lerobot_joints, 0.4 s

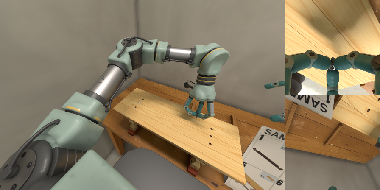R joints 140 47 -127 96 -72 82 102, 510 -234 351, 20 35 -92, -6 94 34, 142, tips 0 -82 147, 71 41 146, -71 41 147. L joints 108 14 -97 89 -87 98 32, 447 -22 234, -22 -17 -96, 97 -17 -19, 7, tips 0 11 132, 10 -6 132, -10 -5 132. Torso joints 332. Base. Head 32 40. Camera 98 43 576, 65 40 -65, 53 -85 0
{"right_j1.pos": 140.2, "right_j2.pos": 46.9, "right_j3.pos": -126.6, "right_j4.pos": 95.9, "right_j5.pos": -72.4, "right_j6.pos": 81.8, "right_j7.pos": 101.9, "right_grip.pos": 100, "right_thumb_x.pos": 0.0, "right_thumb_y.pos": -81.8, "right_thumb_z.pos": 146.6, "right_index_x.pos": 70.9, "right_index_y.pos": 41.2, "right_index_z.pos": 146.4, "right_middle_x.pos": -70.8, "right_middle_y.pos": 41.3, "right_middle_z.pos": 146.6, "left_j1.pos": 108.0, "left_j2.pos": 14.2, "left_j3.pos": -97.4, "left_j4.pos": 88.6, "left_j5.pos": -87.2, "left_j6.pos": 98.4, "left_j7.pos": 32.3, "left_grip.pos": 5, "left_thumb_x.pos": 0.0, "left_thumb_y.pos": 11.0, "left_thumb_z.pos": 132.0, "left_index_x.pos": 10.3, "left_index_y.pos": -5.5, "left_index_z.pos": 132.2, "left_middle_x.pos": -9.7, "left_middle_y.pos": -5.4, "left_middle_z.pos": 132.2, "t1.pos": 332.3, "forward.pos": 0.0, "left.pos": 0.0, "turn_left.pos": 0.0, "pan.pos": 31.9, "tilt.pos": 40.2}

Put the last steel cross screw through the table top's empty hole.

{"right_j1.pos": 140.2, "right_j2.pos": 46.8, "right_j3.pos": -126.5, "right_j4.pos": 95.9, "right_j5.pos": -72.3, "right_j6.pos": 81.7, "right_j7.pos": 102.0, "right_grip.pos": 100, "right_thumb_x.pos": 0.0, "right_thumb_y.pos": -81.7, "right_thumb_z.pos": 146.7, "right_index_x.pos": 71.2, "right_index_y.pos": 41.4, "right_index_z.pos": 146.3, "right_middle_x.pos": -71.0, "right_middle_y.pos": 41.3, "right_middle_z.pos": 146.9, "left_j1.pos": 104.3, "left_j2.pos": 5.9, "left_j3.pos": -93.8, "left_j4.pos": 88.2, "left_j5.pos": -86.6, "left_j6.pos": 93.2, "left_j7.pos": 38.0, "left_grip.pos": 0, "left_thumb_x.pos": 0.0, "left_thumb_y.pos": 8.2, "left_thumb_z.pos": 130.4, "left_index_x.pos": 6.6, "left_index_y.pos": -3.2, "left_index_z.pos": 129.3, "left_middle_x.pos": -5.5, "left_middle_y.pos": -3.0, "left_middle_z.pos": 129.4, "t1.pos": 332.3, "forward.pos": 0.1, "left.pos": 0.2, "turn_left.pos": 0.0, "pan.pos": 31.9, "tilt.pos": 40.2}
